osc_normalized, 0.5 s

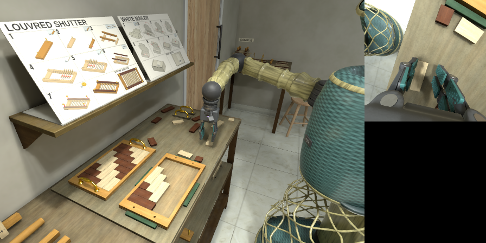R 605 -118 72, 1 0 -100, 98 -20 1, 45. Camera 617 797 634, 11 -87 -47, -99 -13 0

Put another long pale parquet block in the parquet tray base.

[-0.097, -0.200, -0.105, -0.003, -0.001, 0.017, 0.19]
